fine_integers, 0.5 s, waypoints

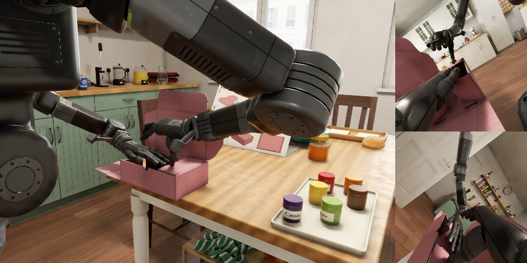R 380 9 116, 22 57 -79, -14 82 55, 96, tips 14 -8 123, 21 106 124, 4 106 125, -12 107 122, -28 105 102. L 402 108 1, -12 -47 -88, -4 88 -46, 26, tips 50 -105 74, 27 -143 96, 5 -150 106, -18 -145 98, -40 -125 82. Base. Camera -186 -553 353, 78 58 -22, 60 -80 1
37959,918,11610,-981,27555,8593,9600,1377,-837,12312,2124,10563,12425,367,10641,12502,-1220,10663,12161,-2786,10459,10206,40152,10834,51,133,-29307,7268,2647,5029,-10518,7431,2696,-14338,9626,450,-14992,10645,-1799,-14473,9768,-4023,-12498,8245,0,0,0

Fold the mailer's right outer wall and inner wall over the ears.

38046,-3571,16318,-978,27524,8658,9600,1674,-742,12354,2120,10563,12435,364,10657,12500,-1223,10665,12157,-2850,10399,10216,39982,10875,-393,127,-29295,7255,2728,4988,-10535,7548,2697,-14377,9593,450,-15313,10222,-1801,-14490,9718,-4008,-12245,8533,3,-4,0
